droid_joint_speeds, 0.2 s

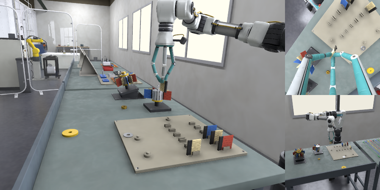R joints 110 53 -97 113 102 -92 41, 550 -244 1029, 0 0 -100, 95 30 0, 1, tips 0 -8 199, 5 4 199, -3 4 199. Torso joints 342. Base. Camera 809 557 1179, -20 -95 -25, -98 20 4

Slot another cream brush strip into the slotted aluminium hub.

[-0.04, 0.33, 0.06, -0.26, -0.09, -0.15, -2.61, 0.92, 0.000, 0.000, 0.000, 0.000, 0.000, 0.000, 0.000, 0.000, 0.000, 0.006, 0.000, 0.000, 0.00]
